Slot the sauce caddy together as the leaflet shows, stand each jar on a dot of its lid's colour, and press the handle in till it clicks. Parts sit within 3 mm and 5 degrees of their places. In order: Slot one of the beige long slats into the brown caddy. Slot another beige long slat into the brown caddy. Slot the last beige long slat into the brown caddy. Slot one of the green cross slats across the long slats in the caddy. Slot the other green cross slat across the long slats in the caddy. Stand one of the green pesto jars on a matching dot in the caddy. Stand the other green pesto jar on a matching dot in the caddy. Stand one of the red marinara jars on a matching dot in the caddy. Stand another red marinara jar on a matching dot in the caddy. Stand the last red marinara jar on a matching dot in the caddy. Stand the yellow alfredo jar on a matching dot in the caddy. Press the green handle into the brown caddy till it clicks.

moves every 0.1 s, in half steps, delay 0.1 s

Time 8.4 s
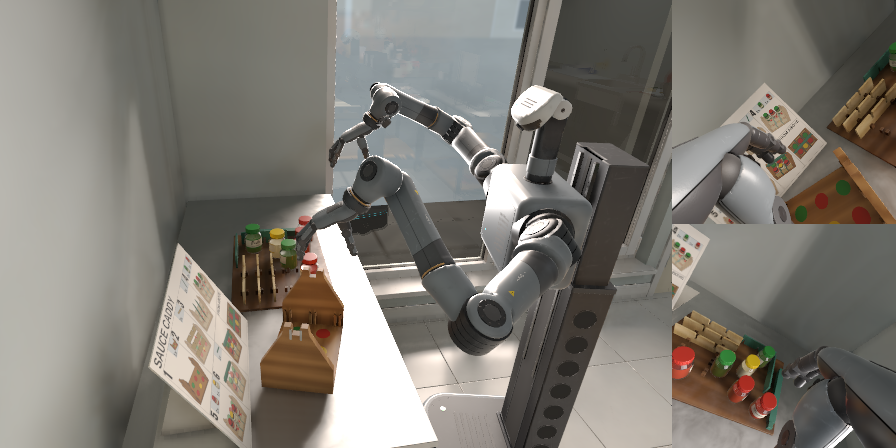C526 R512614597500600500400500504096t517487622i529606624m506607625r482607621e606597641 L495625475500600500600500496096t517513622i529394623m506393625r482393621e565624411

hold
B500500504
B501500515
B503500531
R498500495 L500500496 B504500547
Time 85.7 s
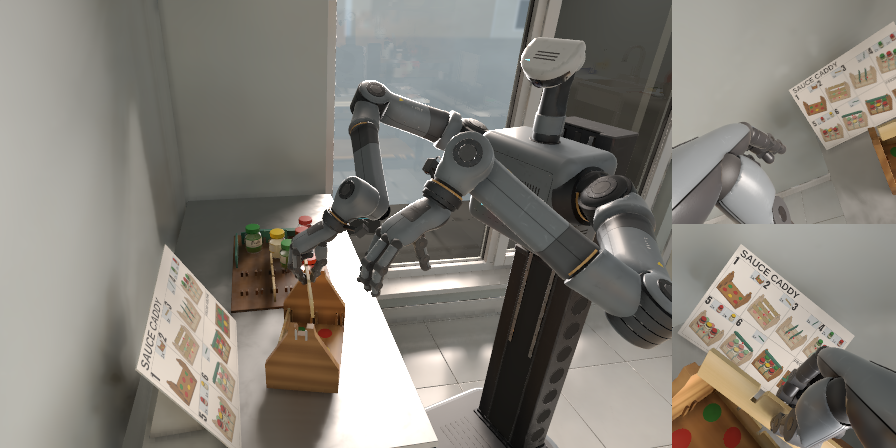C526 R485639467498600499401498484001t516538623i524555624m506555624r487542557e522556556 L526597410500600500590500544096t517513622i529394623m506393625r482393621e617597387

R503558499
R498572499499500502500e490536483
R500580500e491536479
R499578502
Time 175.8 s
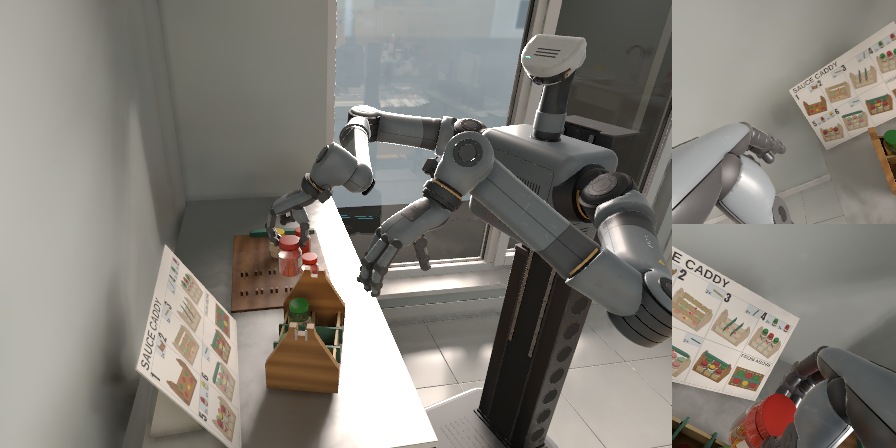C526 R473623479500600501401500516040t516514624i526572625m506570625r487542557e519574567 L526597410500600500590500544096t517513622i529394623m506393625r482393621e618596387

R515570446498494499500
R510582463
R506588481e500536478
R504586491499498502500e500534483
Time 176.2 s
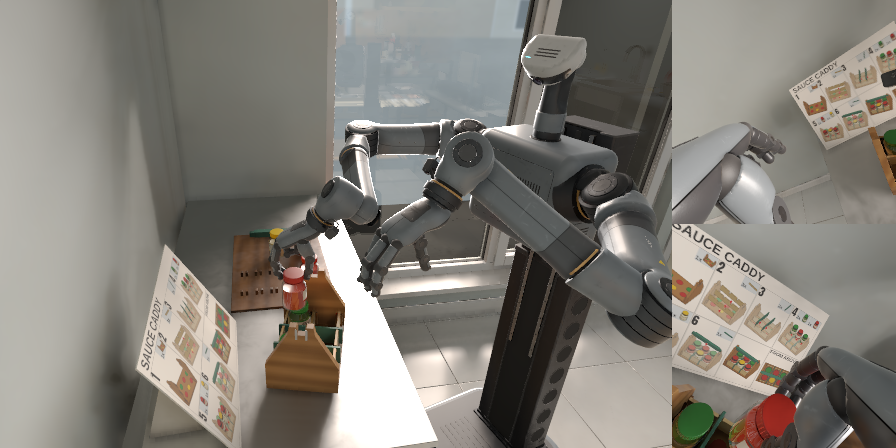C526 R476640468501600500401501513040t516514624i526572625m506570625r487542557e517582556 L526597410500600500590500544096t517513622i529394623m506393625r482393621e618596387

R501574498e502532494
R502558501e502528494
R501536503e501518496
R502514501t503526495r500501500
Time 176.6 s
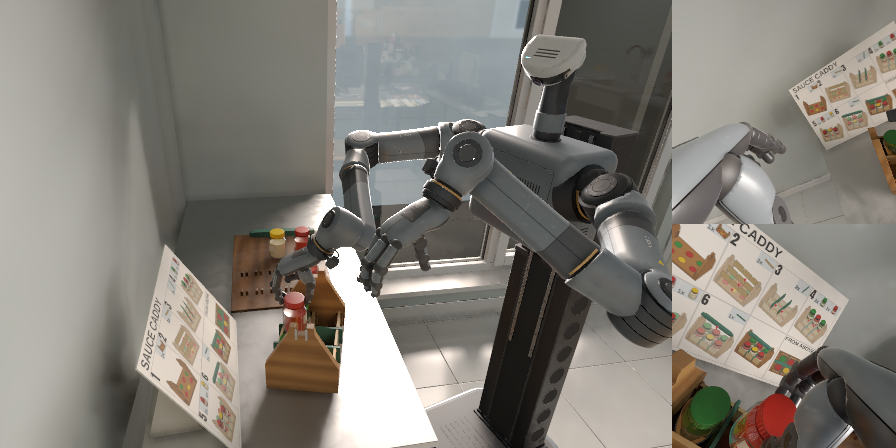C526 R476654468500600500401500512040t516514624i526572625m506570625r487542557e518588554 L526597410500600500590500544096t517513622i529394623m506393625r482393621e618596387

hold
hold
R502502501498502499500
R502508501496502499500
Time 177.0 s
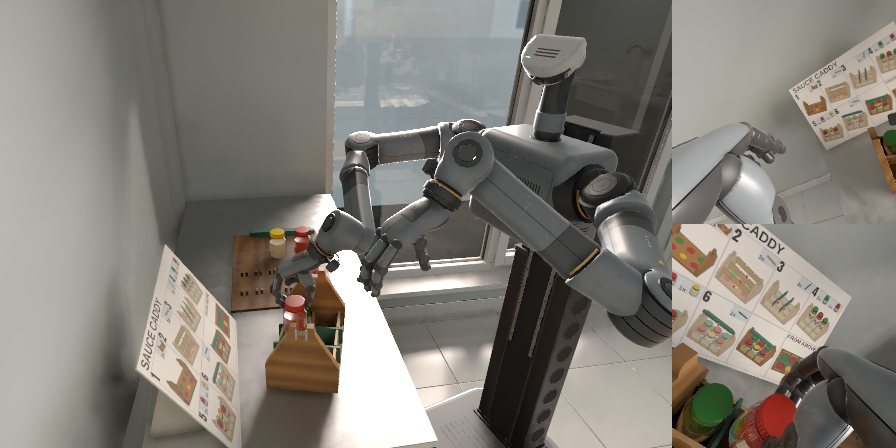C526 R476656468500600500401500512040t517514624i526572625m506570625r486543557e518589554 L526597410500600500590500544096t517513622i529394623m506393625r482393621e618596387

R502516501
R502520501
R502526501
R500528500
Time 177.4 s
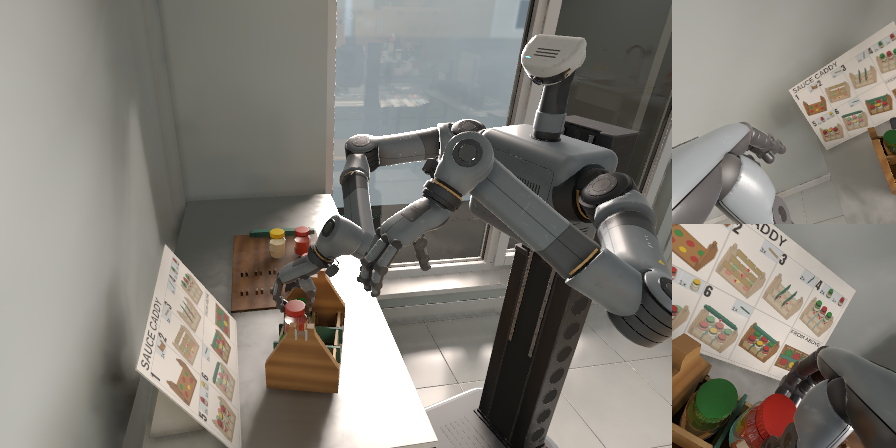C526 R477659468500600498401501513040t517514624i526572625m506570625r486543557e518591554 L526597410500600500590500544096t517513622i529394623m506393625r482393621e618596387

R500534500
R502536501
R502528501499500502500
R499518502
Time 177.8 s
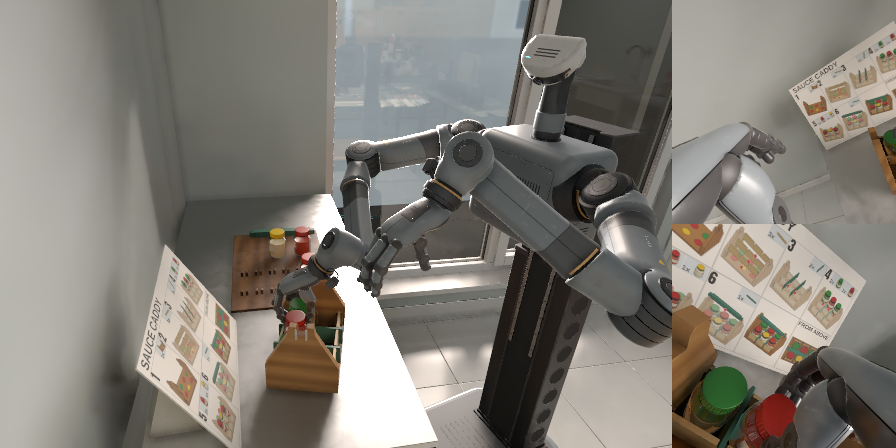C526 R477668468500600498401501513040t517514624i526572625m506570625r486543557e519595553 L526597410500600500590500544096t517513622i529394623m506393625r482393621e618596387

R502510501e500500496
hold
hold
hold
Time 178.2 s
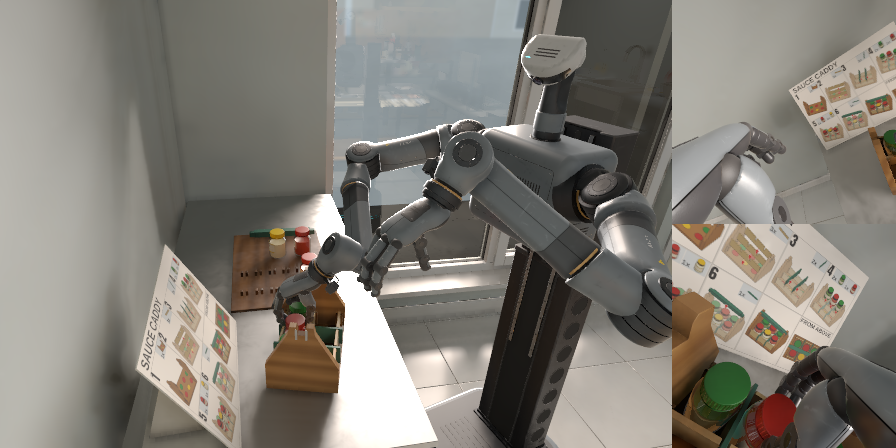C526 R477670468500600498401500513040t517514624i526572625m506570625r486543557e519596552 L526597410500600500590500544096t517513622i529394623m506393625r482393621e618596387

R500500500t502519497i499489498m500490497
Rt501507499i500496499m500497499
R502498501t500499500i500501500m500501500
Rt500499500i500501500m500501500
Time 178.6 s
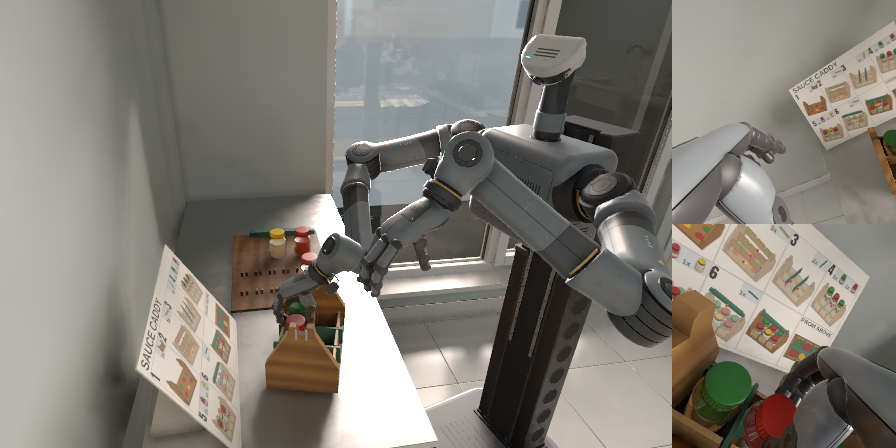C526 R477670468500600498401500513042t517513623i526572625m506571625r486543557e519596552 L526597410500600500590500544096t517513622i529394623m506393625r482393621e618596387

Rt500499500i500502500m500502500
Rt500498500i500502500m500502500
Rt500496500i501507500m500507500r500499501
Rt500495500i501509500m500510500r500499505
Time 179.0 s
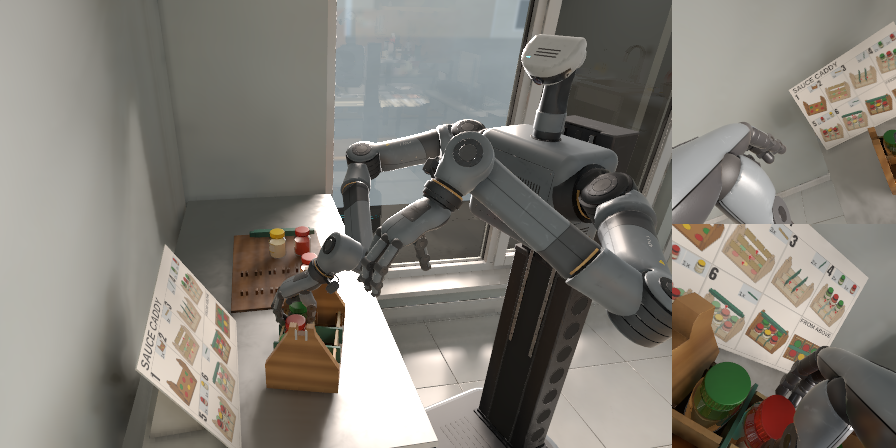C526 R477670468500600498401500513047t516511624i526575625m506574625r486543557e519596552 L526597410500600500590500544096t517513622i529394623m506393625r482393621e618596387

Rt500498500r500497507
Rt500502500r500498507
R500496500
R500478500r500500503
